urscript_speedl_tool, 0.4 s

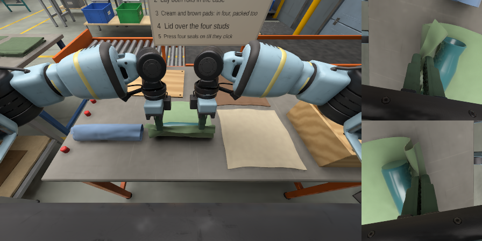R 74 374 262, 1 97 -23, 0 -23 -97, 2. L -74 377 261, 1 97 -22, 0 22 97, 6. Base. Head 0 53. Camera 478, 0 80 60, 100 0 0

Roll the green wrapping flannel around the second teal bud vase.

speedl(in_tool([0.001, -0.083, -0.012, -0.37, 0.00, 0.00]), a=5) # right
rq_move(248) # right
speedl(in_tool([0.002, 0.080, -0.011, 0.37, 0.00, 0.00]), a=5) # left
rq_move(243) # left
set_base([0.000, 0.000, 0.000])
set_head([0.00, 0.00])
